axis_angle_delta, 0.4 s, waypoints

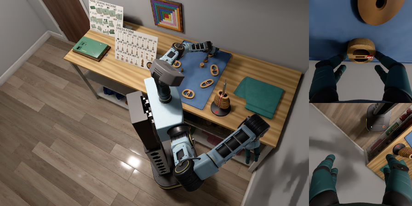R 333 -341 491, 0 0 -100, 0 100 0, 112, tips 19 -66 131, 19 66 131, -19 66 131, -19 -66 131. L 559 637 31, 37 46 -81, -78 63 0, 54, tips 19 37 132, 19 -34 131, -19 -44 131, -19 44 131. Base. Camera 18 -619 1504, -2 53 -85, 96 -22 -16

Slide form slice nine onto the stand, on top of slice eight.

right position: 0.0 0.0 0.0; rotation: 0.27 -0.96 -0.02 0.1; index: 0.0 0.0 0.0; middle: 0.0 0.0 0.0
left position: -0.1 -0.2 3.1; rotation: 0.27 -0.91 -0.32 0.2; gripper: 4.1; thumb: 0.0 -0.2 -0.1; index: 0.0 0.4 -0.1; middle: 0.0 0.0 0.0; ring: 0.0 0.1 0.0
base: -0.1 0.0 0.0
